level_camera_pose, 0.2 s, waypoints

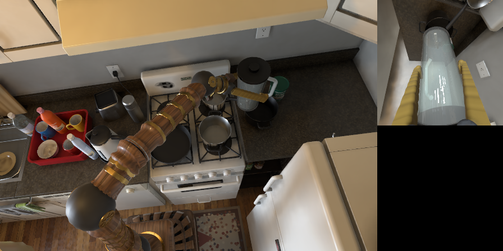R 196 966 676, 69 62 36, -46 0 89, 129. Camera 1356, -9 89 45, 99 11 0
R549741419569562536454500589129

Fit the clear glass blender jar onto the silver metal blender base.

R524741419568564536453500588121
